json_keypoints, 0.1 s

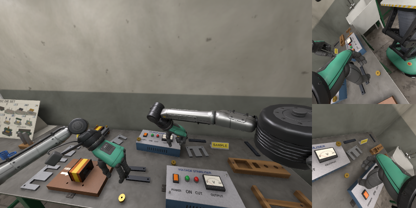R 540 -33 166, 0 0 -100, 42 -91 0, 37, tips 15 21 124, 24 72 125, 6 72 125, -10 40 66, -21 39 60. L 360 193 154, 1 0 -100, 9 100 1, 37, tips 15 -21 124, 23 -73 125, 6 -73 125, -10 -40 66, -21 -39 60. Base. Camera 125 11 543, 92 11 -38, 12 -99 -1
{"right": {"points": [540.4, -33.4, 286.4, 528.1, -7.6, 166.5, 551.8, -58.9, 166.3], "thumb": [15.1, 21.0, 124.2], "index": [23.8, 72.5, 125.1], "middle": [6.0, 72.5, 125.1], "ring": [-9.9, 40.3, 66.0], "little": [-21.4, 38.8, 59.7]}, "left": {"points": [359.5, 192.8, 274.4, 362.7, 221.8, 154.6, 357.8, 165.1, 154.3], "thumb": [14.7, -21.0, 124.4], "index": [23.4, -72.9, 125.2], "middle": [6.4, -73.1, 125.0], "ring": [-9.9, -40.2, 66.2], "little": [-21.4, -39.1, 59.6]}, "base": [0.0, 0.0, 0.000]}

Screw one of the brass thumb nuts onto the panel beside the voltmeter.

{"right": {"points": [551.8, -32.1, 257.7, 539.6, -6.2, 137.8, 563.4, -57.5, 137.7], "thumb": [15.2, 20.9, 124.2], "index": [23.9, 72.3, 125.1], "middle": [6.0, 72.2, 125.2], "ring": [-10.0, 40.0, 66.2], "little": [-20.6, 38.9, 59.8]}, "left": {"points": [360.6, 192.2, 239.0, 365.1, 220.3, 119.0, 359.8, 163.7, 119.0], "thumb": [14.9, -21.5, 124.5], "index": [23.5, -73.4, 125.3], "middle": [6.4, -73.1, 124.9], "ring": [-9.9, -40.3, 66.1], "little": [-21.1, -39.1, 60.2]}, "base": [0.0, -0.1, 0.000]}
